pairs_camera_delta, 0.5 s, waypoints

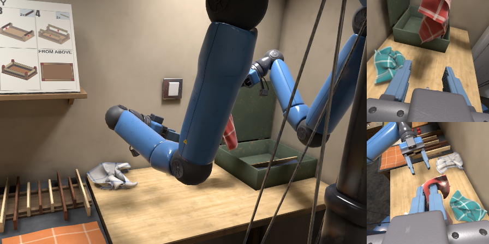R 147 -111 1115, -83 54 -14, -33 -27 91, 10. L -26 48 1063, 77 27 58, 53 25 -81, 55. Base. Camera 549, 5 -96 -26

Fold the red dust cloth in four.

R: position x=-19 y=-13 z=-7 grip=-4 | L: position x=+28 y=+12 z=+12 rotation rx=+6.8 ry=+3.2 rz=-10.5 grip=-9 | base forward=+0 left=+0 turn_left=+0.0
